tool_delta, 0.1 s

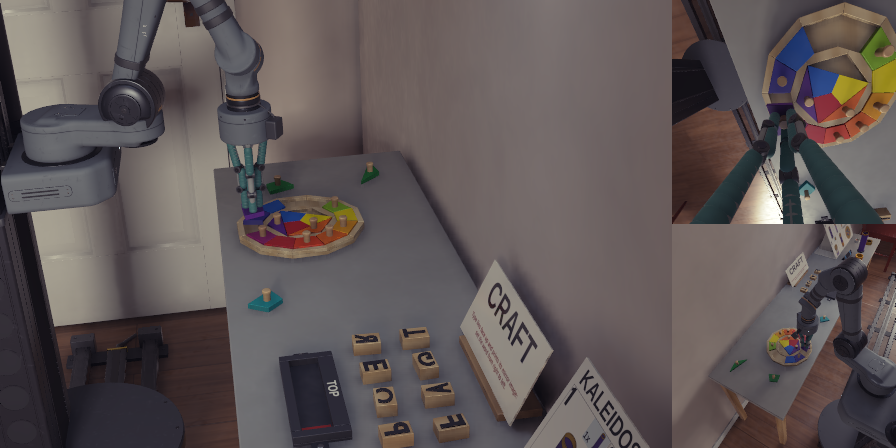R -198 799 1717, 0 100 0, 79 0 61, 14. Base. Camera 872, -2 44 90, 100 4 0

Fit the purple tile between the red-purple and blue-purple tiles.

R506504502500500506486 B500500500
